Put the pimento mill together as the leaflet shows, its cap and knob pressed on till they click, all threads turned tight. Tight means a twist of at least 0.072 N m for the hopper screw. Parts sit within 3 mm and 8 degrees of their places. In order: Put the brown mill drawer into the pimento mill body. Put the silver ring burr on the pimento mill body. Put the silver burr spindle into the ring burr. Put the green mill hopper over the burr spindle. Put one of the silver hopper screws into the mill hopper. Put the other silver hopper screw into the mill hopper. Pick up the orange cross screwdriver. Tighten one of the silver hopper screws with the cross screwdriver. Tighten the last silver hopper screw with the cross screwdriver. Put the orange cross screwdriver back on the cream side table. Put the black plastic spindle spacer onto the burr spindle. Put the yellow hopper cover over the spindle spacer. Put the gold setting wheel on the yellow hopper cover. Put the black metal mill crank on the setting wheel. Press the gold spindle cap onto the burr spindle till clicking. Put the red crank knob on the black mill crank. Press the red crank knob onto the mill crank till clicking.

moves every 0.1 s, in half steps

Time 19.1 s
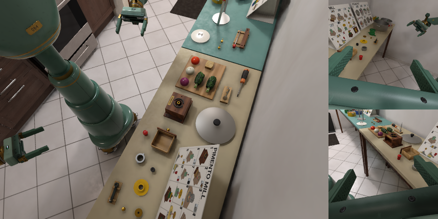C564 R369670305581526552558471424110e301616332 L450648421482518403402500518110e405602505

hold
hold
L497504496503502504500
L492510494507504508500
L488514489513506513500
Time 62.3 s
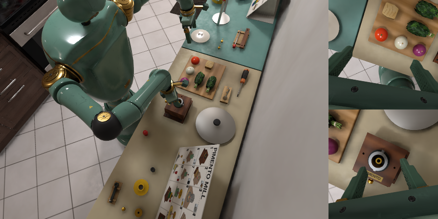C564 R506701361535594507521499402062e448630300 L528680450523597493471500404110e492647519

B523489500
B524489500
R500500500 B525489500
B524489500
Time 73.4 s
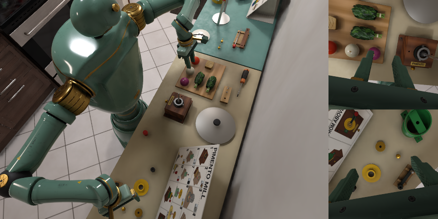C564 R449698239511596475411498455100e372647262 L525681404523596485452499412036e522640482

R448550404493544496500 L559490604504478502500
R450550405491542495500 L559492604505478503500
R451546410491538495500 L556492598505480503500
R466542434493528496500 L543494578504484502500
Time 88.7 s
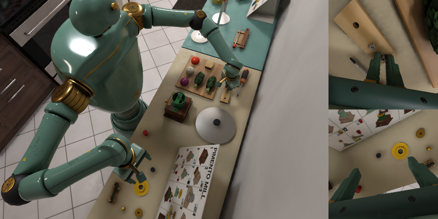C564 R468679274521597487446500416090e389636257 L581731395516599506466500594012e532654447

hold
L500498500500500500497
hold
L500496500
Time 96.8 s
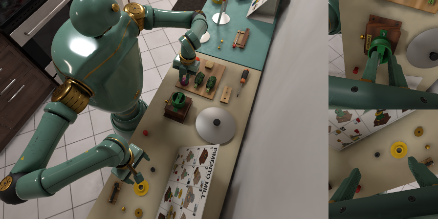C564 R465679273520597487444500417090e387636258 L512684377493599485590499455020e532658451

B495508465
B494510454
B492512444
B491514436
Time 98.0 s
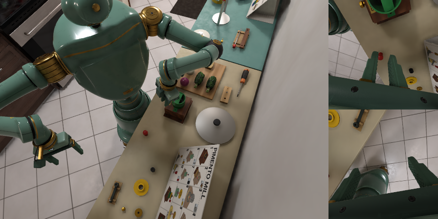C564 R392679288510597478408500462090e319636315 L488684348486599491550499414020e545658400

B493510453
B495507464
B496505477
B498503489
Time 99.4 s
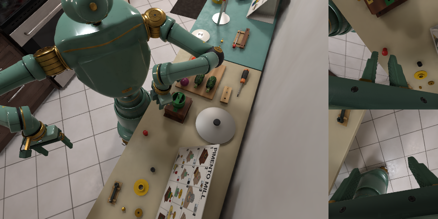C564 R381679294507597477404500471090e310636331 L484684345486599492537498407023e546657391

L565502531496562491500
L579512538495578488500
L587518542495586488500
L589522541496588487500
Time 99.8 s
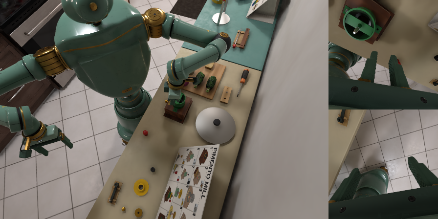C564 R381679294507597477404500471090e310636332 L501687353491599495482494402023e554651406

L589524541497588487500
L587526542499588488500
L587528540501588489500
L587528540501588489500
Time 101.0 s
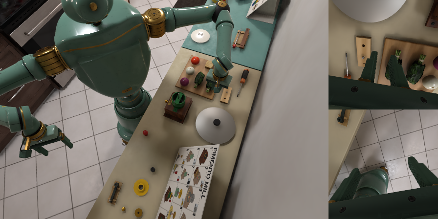C564 R381679294507597477404500471090e310636332 L559707379509599504418506557023e556645449

L586544539514588494500
L580548536513580496500
L558548527510556498500
L534544517505532498500
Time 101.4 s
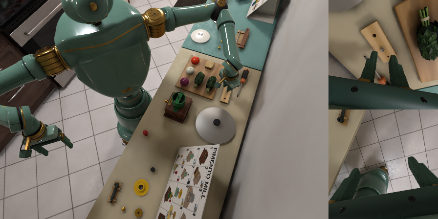C564 R381679294507597477404500471090e310636332 L575718386515599506460501592023e555646452

L514526507503514499500
L504508500501504498500
L498500499
hold
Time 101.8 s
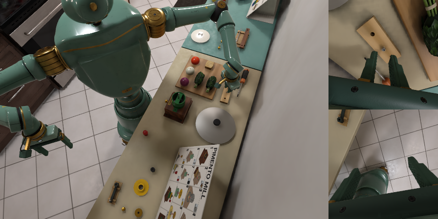C564 R381679294507597477404500471090e310636332 L577721387516598506467500594023e556647452

L500502500
L502522501
L501542503497500501500
L504544502
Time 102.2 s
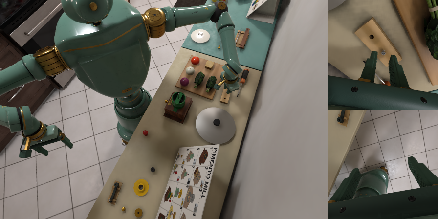C564 R381679294507597477404500471090e310636331 L577726387516599506467500594023e556648451

L505534503
hold
L499504502
hold
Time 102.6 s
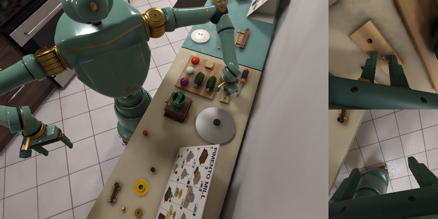C564 R381679294507597477404500471090e310636331 L578731387516599505467501594023e556649450

hold
L500498500500500500496
hold
L500498500500500500496
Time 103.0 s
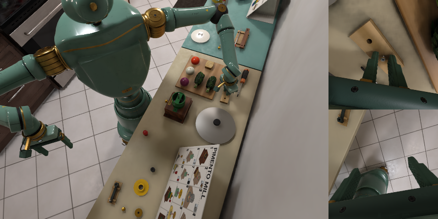C564 R381679294507597477404500471090e310636331 L578731387516599505467501594019e556649450

hold
L500500500500500500496
hold
L500500500500500500497
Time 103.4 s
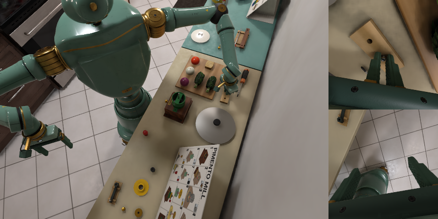C564 R381679294507597477404500471090e310636331 L578731387516599505467501594011e556649450

hold
L499498502500500500497
hold
L500496500
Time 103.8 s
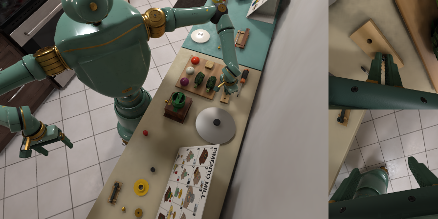C564 R381679294507597477404500471090e310636331 L578730387516599505467501594008e556649450

L500482500
L496466498
L486456488500494500500
L471452474500490500500
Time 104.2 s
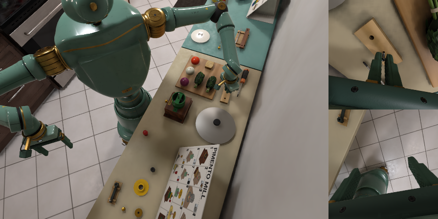C564 R381679294507597477404500471090e310636331 L577724386516599505465501594008e556648451

L450448452500484500500
L428446439500476500500e511494452
L415446432500472500500e512488437
L409448436500472500500e509492433
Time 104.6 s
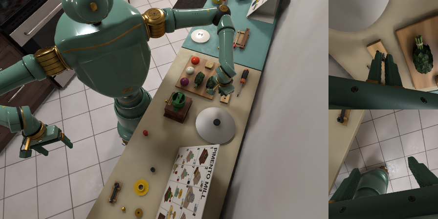C564 R381679294507597477404500471090e310636331 L563713374515599507450501587008e558646442

L405452440500472500500
L401454443500470500500
L399456447499470502500
L395460451499470502500
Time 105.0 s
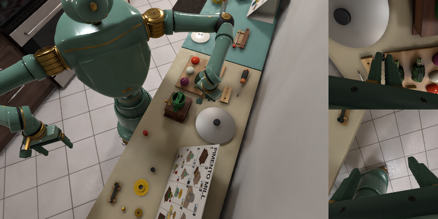C564 R381679294507597477404500471090e310636331 L541703362513599510432502574008e558645425

L391464458500470500500
L388466464500470500500
L387472467500470500500
L386482473501470498500
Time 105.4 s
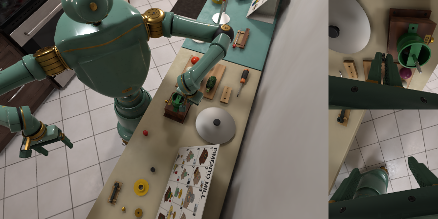C564 R381679294507597477404500471090e310636331 L517695354511599513417502556008e554645405

L399504482501474498500
L420528491500480500500
L458550503499488502500
L492560516
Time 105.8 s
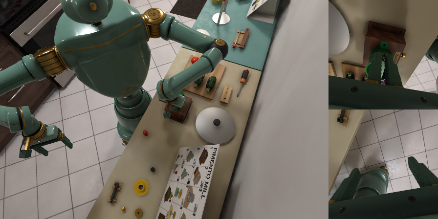C564 R381679294507597477404500471090e310636331 L500700351510598515410503543008e548650393

L508558520
L509548518
L504528509
hold
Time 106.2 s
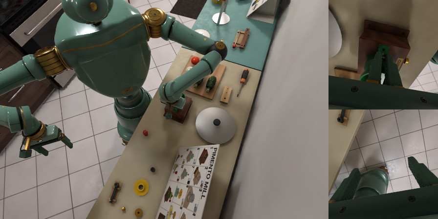C564 R381679294507597477404500471090e310636331 L501710355509598514410502543008e549656396

hold
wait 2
L501506503498500499500
L501514503496498498500
L501516503
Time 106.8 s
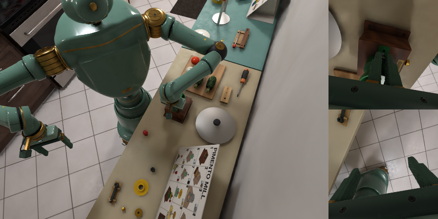C564 R381679294507597477404500471090e310636332 L502712355510599513409503542008e549657397

L501512503
L500512500
L500514500
L499510502
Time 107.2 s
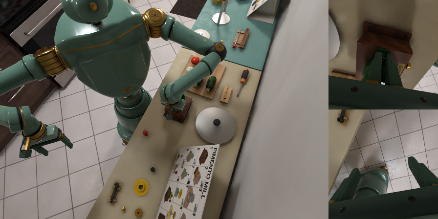C564 R381679294507597477404500471090e310636331 L502715355510599513409504542008e549659398

hold
hold
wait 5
L501506503
L501514503
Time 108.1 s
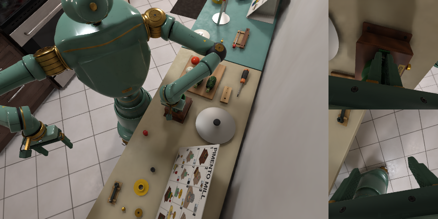C564 R381679294507597477404500471090e310636331 L502716355510599513409504542008e549659398

hold
hold
L501504503500500500512
hold
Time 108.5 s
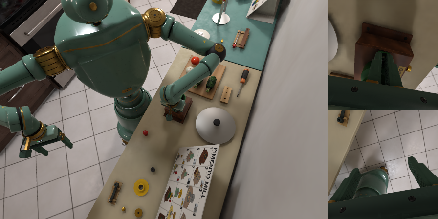C564 R381679294507597477404500471090e310636332 L502717355510599513409504542013e549660398

hold
hold
L499500502
L498482499
L496458496
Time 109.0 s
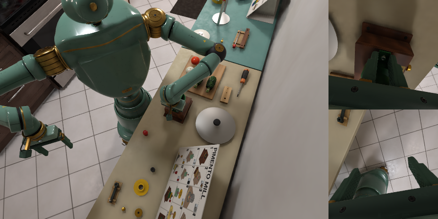C564 R381679294507597477404500471090e310636331 L502716355510599513409504542020e549659398

L493438492
L493430492
L495438493
L496452494
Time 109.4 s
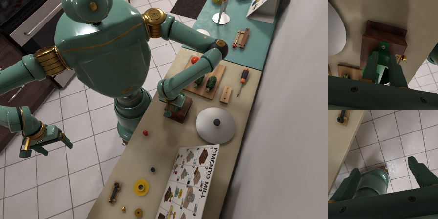C564 R381679294507597477404500471090e310636331 L500702353510599513409504542020e549651395

L497474496
hold
hold
hold
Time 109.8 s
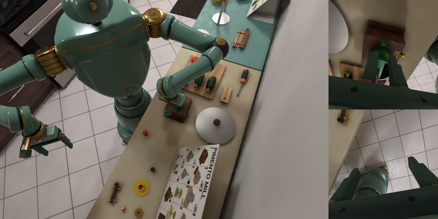C564 R381679294507597477404500471090e310636331 L500699353510599513409504542020e548649394

L521486506498484499535e509502518
L547476513495466497500
L576484523494444495500
L597496529493426492500
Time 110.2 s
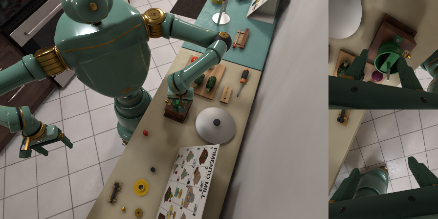C564 R381679294507597477404500471090e310636332 L512696356508599512401507511055e553649403

L608506535492418489500
L609512537492416489500
L607516541492414489500
L606518543493414492500
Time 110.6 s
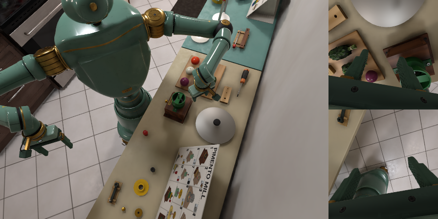C564 R381679294507597477404500471090e310636332 L536699364507599511415512449055e558651423

L607520545493414492500
L605524549494416490500
L602524552494416490500
L601524553494414490500
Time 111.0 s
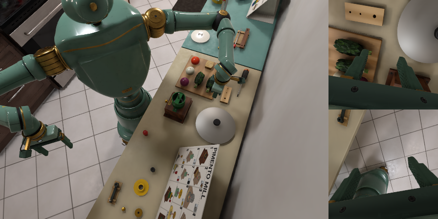C564 R381679294507597477404500471090e310636332 L559704374505599510464511408055e558651440

L600526555494414490500
L599528557494416490500
L597528560495416493500
L596528562495416493500
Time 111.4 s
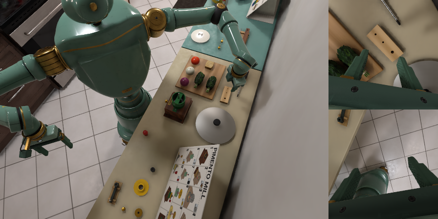C564 R381679294507597477404500471090e310636332 L580710387504599509527508404055e556649450

L594528566496414491500
L592528567496414491500
L588530569495416493500
L583530567495424493500
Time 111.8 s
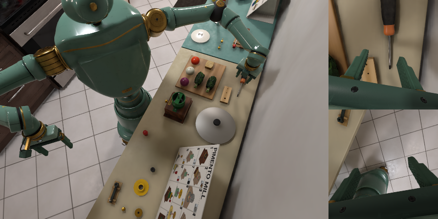C564 R381679294507597477404500471090e310636332 L600716402503600508579502439055e555648454

L558532550498446495500
L531532527499470497500
L512520511499488497500
hold
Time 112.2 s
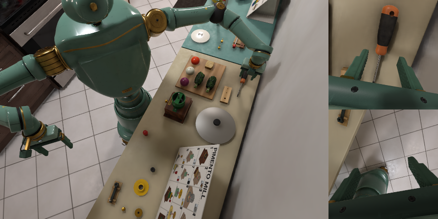C564 R381679294507597477404500471090e310636332 L607722407503600507590500457055e555650453

L500500500
hold
L498504499
L496518503
